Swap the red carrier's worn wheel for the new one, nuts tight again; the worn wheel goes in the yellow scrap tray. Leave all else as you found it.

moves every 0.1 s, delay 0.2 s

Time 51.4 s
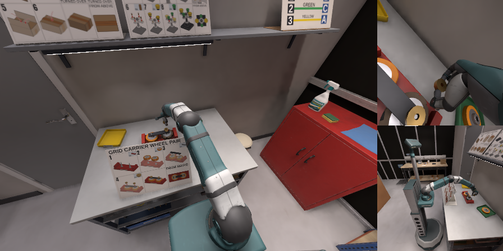C544 R455676438502600495460505591015t517526606i517567608m506545563e502586342

R543523513500506500500
R533529510500505500500
R522533506500503500500
R512529503
R505523501
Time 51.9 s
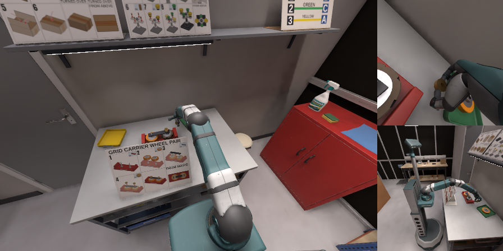C544 R477687446501600495472505596015t517526606i517567608m506545563e511592347

R502515500
R501510500
R500504500
hold
R500501500500500500500
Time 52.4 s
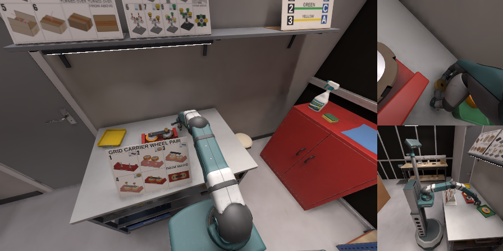C544 R481698447502600495473505596015t517526606i517567608m506545563e512600350

hold
Rt500504499i501493498
Rt500501499i500498499
Rt500499500i500501500
Rt500497500i500503500
Rt499495500i499504500
hold
Rt500498500i500503500m500500502
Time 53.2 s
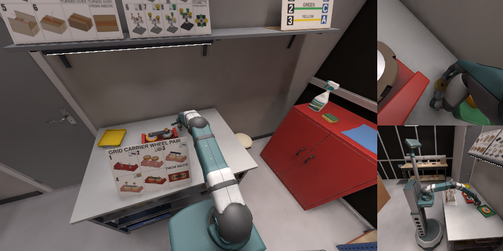C544 R480699447502600495473505596017t517525606i517568608m506545563e512600350

Rm500499505
Rm500500506
Rm500500506
Rm500500506
Rm500499505
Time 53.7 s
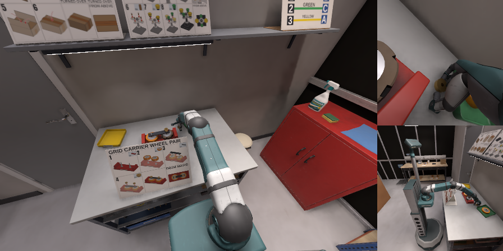C544 R480699447502600495473505596022t516521606i517573608m506544567e512600350

hold
R500497499t499496500i499505499
R499483498i499505500
R496468496i499504500
R488461486500498500500
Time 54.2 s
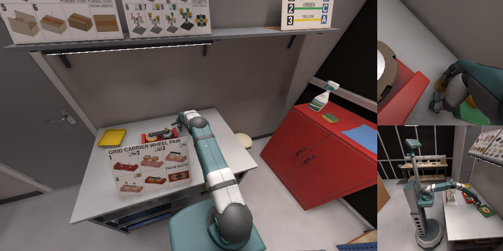C544 R481698447502600495473505596023t516520606i517574608m506543574e512599349

R480462475500496500500
R474467469500494500500t500499500
R471472466499494500500
R470475464499494500500
R470476464499493500500
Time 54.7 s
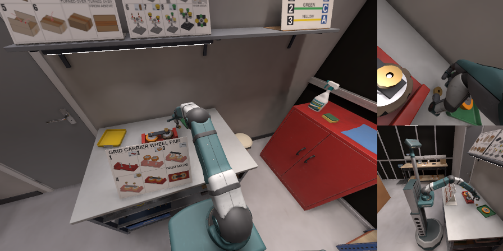C544 R473680438501600496467504594028t516517606i516577608m506543574e510581342

R474479469499494500500
R479484476499495500500
R487492486
hold
R499500499
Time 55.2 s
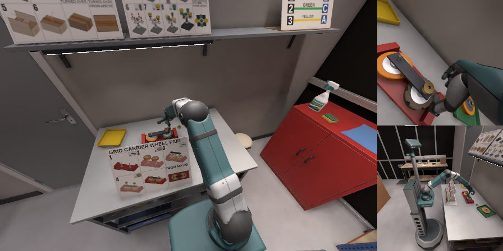C544 R459668421502600496457504590029t516517607i516577608m506543574e506567331

hold
R500502500
R500514501
R500525501
R500526501
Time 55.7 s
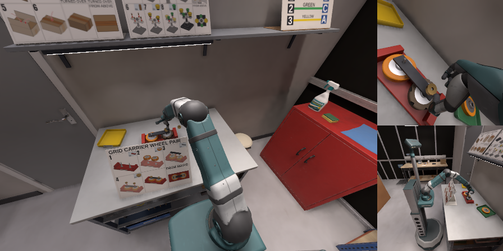C544 R458668419502600495457505590029t516517607i516577608m506543574e505566330

R500520500
R500511499
hold
hold
hold
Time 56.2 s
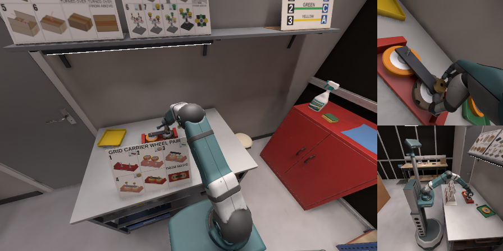C544 R458679419502600495457505590029t516517607i516577608m506543574e503572334

Rt501505500i501495500
hold
Ri501495500
Rt500503500i500495500
Rt500502500i500495500
Ri500495500
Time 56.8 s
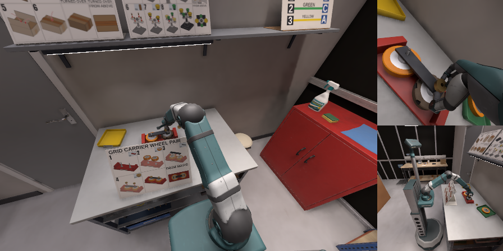C544 R458679419502600495457505590022t517521607i517572608m506543574e503572334

Rt501501500i501495500
Rt501503500i500499500
Rt500500499i500499499
Rt500503499i501496498m500500499
Rt500505498i501493497m500500497
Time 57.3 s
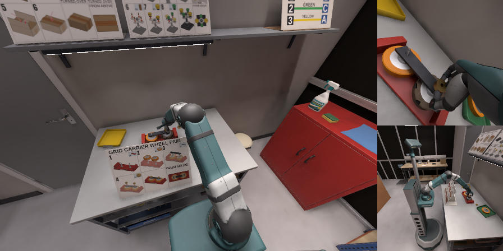C544 R458679419502600495457505590017t517523607i517567608m506543574e503572334

Rt500506498i501493497
R501497500t500507498i501492497m500500497
R501492500m500500497
R500484500m500500497
R500476500m500500497
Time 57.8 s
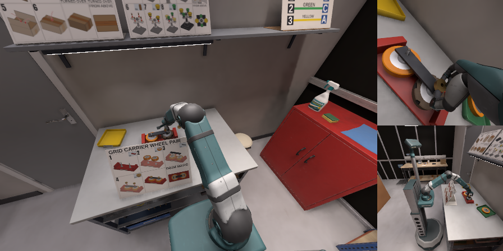C544 R458678419502600495457505590015t517525606i517566607m506543570e503572334

R500478500
R500489500m500500497
hold
Rm500500497
hold
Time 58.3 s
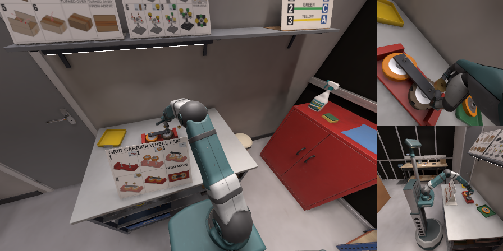C544 R458670419502600495457505590015t517526607i517567607m506543566e505568331

R508499498500501500500
R521499494500502500500m500501499
R533503490500504500500
R541512488500506500500
R546520487500507500500
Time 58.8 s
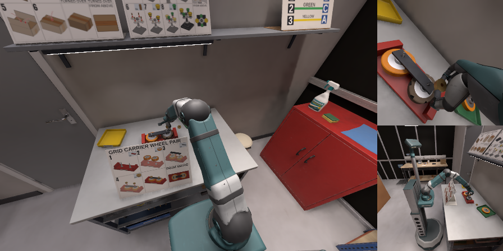C544 R464670418502600496459505591015t517526607i517567608m506544563e507565330

R548522487500507500500
R548523487500507500500
R547524487499508500500
R543526488499507500500
R537529490500506500500
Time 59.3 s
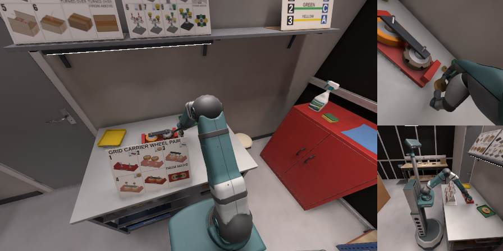C544 R488681411501600496472504596015t517526607i517567608m506544563e515561330

R527529493500504500500
R516526497500502500500
R507521499500501500500
R503514500
R501507500
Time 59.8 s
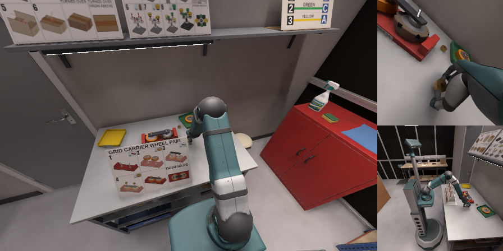C544 R502696406501600495480505598015t517526607i517567608m506544563e521566335

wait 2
Rt500504498i501494498
Rt500501499i500498499
Rt500499500i500501500
Rt500496500i500503500
Rt499495500i499504500
hold
Ri500503500m500500502
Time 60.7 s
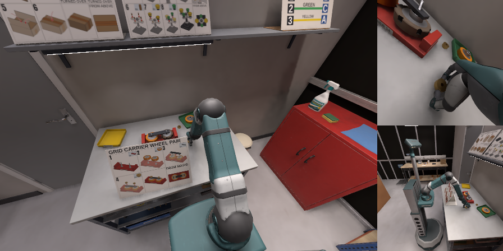C544 R503699407501600495480505598017t517524606i517569608m506544563e521569338

Rm500499506
Rt501500500i500501500m500500506
Rm500500506
Rm500500506
hold
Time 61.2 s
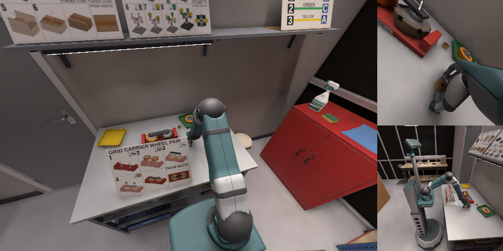C544 R503699406501600495480505598023t516520606i517573608m506544568e521569338

hold
R500485500t499496500i499504500
R498470501
R489463501500499501500
R478463503500498502500t500499500
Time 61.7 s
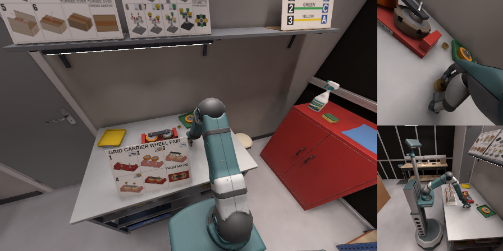C544 R503696406501600495480505598024t517520606i517573608m506544574e521567336

R467468505500498503500
R460474506500498504500
R456480507500498504500
R454485506500498504500
R453487506500498504500
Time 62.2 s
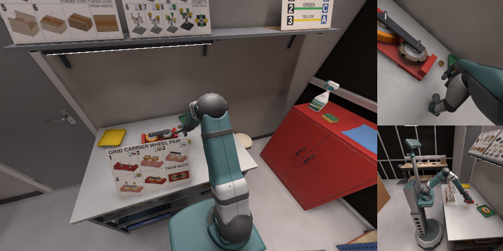C544 R489678409497600496477503597028t516517607i516577608m506544574e517559328

R453487506500498505500
R453487506500499505500
R453489506500499505500
R453492507500499505500
R456497506500499504500
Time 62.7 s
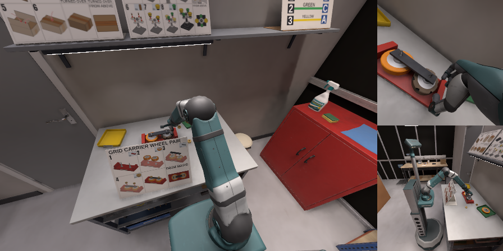C544 R464671412489599495474502597028t516517607i516577608m506544574e509561327

R466507504500499504500
R478514502
R489511501
hold
hold
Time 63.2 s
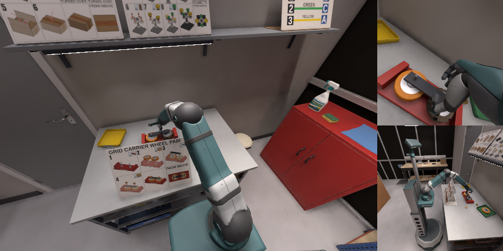C544 R444672415483598494472501596028t516517607i516577608m506544574e500568329

hold
R499513500
R499526500
R500527500
R501520500
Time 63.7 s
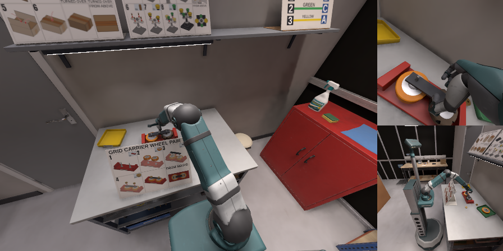C544 R443675415482598495472500596028t516517607i516577608m506544574e499570331

R501511500
hold
hold
R500500499
hold
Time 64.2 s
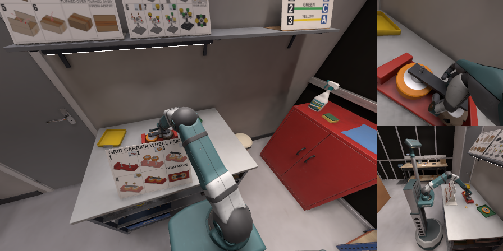C544 R443684415482598495472500596028t516517607i516577608m506544574e498575333

hold
Rt501505500i501495500
hold
Ri501495500
Rt500503500i500495500
Ri500495500
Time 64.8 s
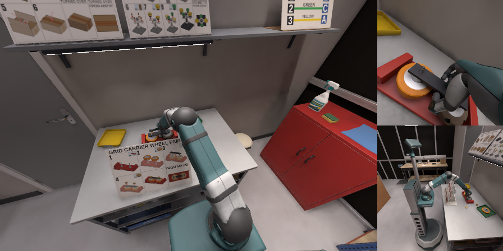C544 R443684415482598495472500596025t516519607i516574608m506544574e498575333

Ri500495500
Rt500503500i500499500
Rt500500499i500499499
Rt501503498i501496498m500500498
Rt501506498i502492497m500500497
R500498500t500508498i501492497m500500497
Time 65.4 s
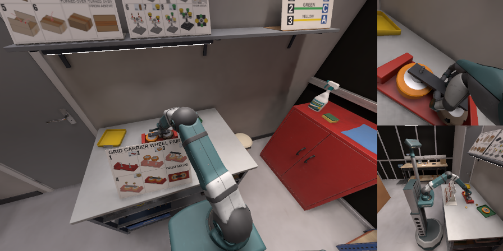C544 R443684415482598495472500596017t517524607i517568608m506544574e498575333

R500495500t500508498i501491497m500500497
R500490500m500500497
R500486500m500500497
R500481500m500500497
R500478500
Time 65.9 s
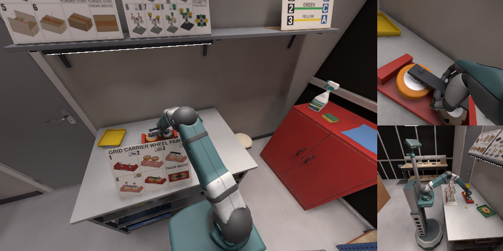C544 R443682415482598495472500596015t517525606i517567607m506544569e498574333

R501482500m500500497
R501491500
R500497500i502490496m500500497
hold
hold
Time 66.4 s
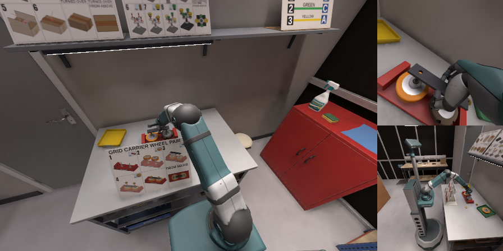C544 R443673415482598495472500596015t517525606i517567608m506544565e500570330

R512490502500502500500m500501499
R526482505500504500500
R540487508500507500500
R549497510500508500500
R553504512500509500500
